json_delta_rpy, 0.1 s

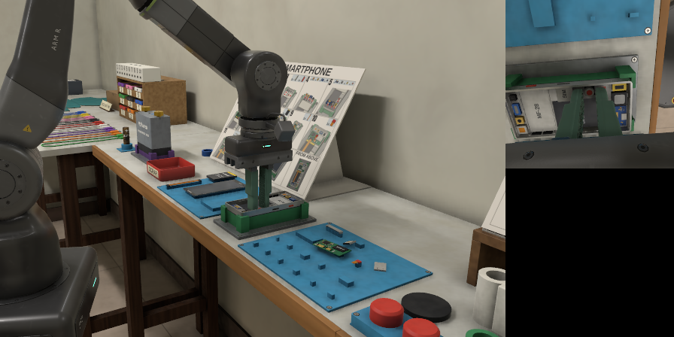R 468 33 43, 0 0 -100, -92 -40 1, 13. Camera 340 -779 333, 14 95 -27, 99 -14 0

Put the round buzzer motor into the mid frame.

{"arm": {"position": {"x": -0.1, "y": 0.7, "z": 2.3}, "grip": 0.00}}
